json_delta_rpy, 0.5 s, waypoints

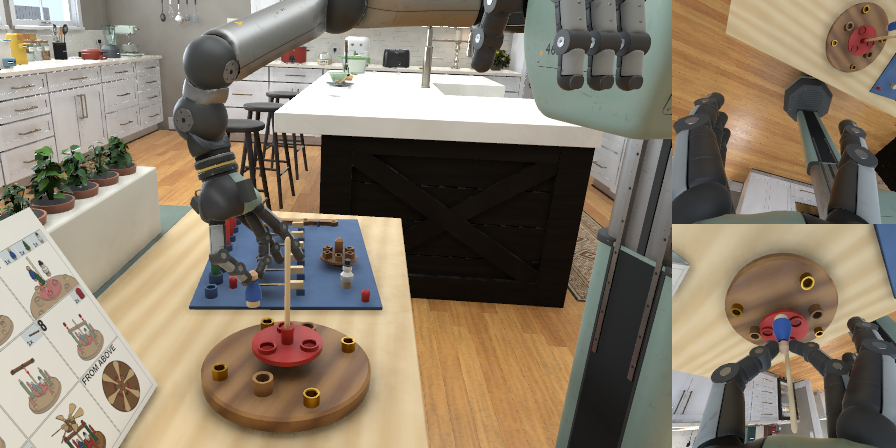R 597 -53 154, -26 29 -92, -81 -58 5, 8, tips 0 -14 144, 23 77 145, 0 12 146, -23 79 145. L 418 301 478, 0 0 -100, 0 -100 0, 126, tips 0 76 145, 23 -74 147, 0 -74 147, -23 -74 147. Base. Camera 683 680 493, -26 -90 -34, -96 27 3

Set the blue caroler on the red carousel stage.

{"right": {"position": {"x": -7.8, "y": 69.0, "z": -17.8}, "rotation": {"roll": 0.1, "pitch": -0.7, "yaw": 12.6}, "grip": 0.00, "thumb": {"thumb_x": 0.0, "thumb_y": 21.9, "thumb_z": -11.0}, "index": {"index_x": 0.0, "index_y": 0.7, "index_z": 0.1}, "middle": {"middle_x": 0.0, "middle_y": -34.0, "middle_z": -20.0}, "ring": {"ring_x": 0.0, "ring_y": -1.5, "ring_z": 0.5}}, "left": {"position": {"x": -0.2, "y": -0.1, "z": 0.1}, "rotation": {"roll": 0.0, "pitch": -0.1, "yaw": 0.0}}, "base": {"forward": -0.1, "left": 0.0, "turn_left": 0.0}}
